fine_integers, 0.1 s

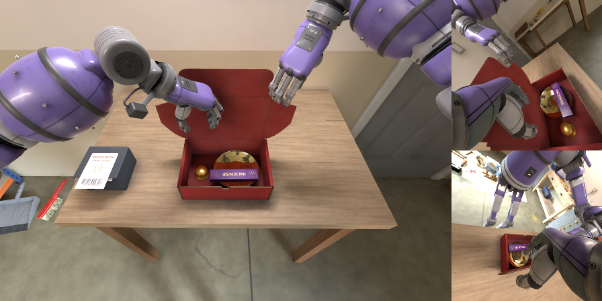R 551 -155 260, 21 0 -98, -75 64 -16, 46, tips 14 16 124, 21 77 126, 4 77 126, -13 77 122. L 505 63 197, 15 5 -99, -30 96 0, 47, tips 15 -16 125, 21 -78 126, 4 -77 125, -13 -78 122. Base. Head 0 52. Camera 154 0 548, 62 0 -79, 0 -100 0
55052,-15526,25977,-12590,26673,-1386,4563,1439,1624,12433,2089,7679,12570,381,7696,12566,-1270,7727,12191,50515,6286,19730,-4460,29513,362,4670,1469,-1582,12454,2102,-7755,12551,385,-7747,12544,-1287,-7823,12191,0,0,0,-13,9070

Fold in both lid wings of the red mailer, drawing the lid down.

55054,-15525,25977,-12591,26675,-1386,4518,1457,1667,12514,2086,7690,12570,384,7701,12562,-1269,7744,12193,51551,8269,21135,-398,29686,534,4684,1472,-1533,12452,2104,-7729,12550,384,-7729,12545,-1289,-7803,12188,19,-6,-2,-7,9052
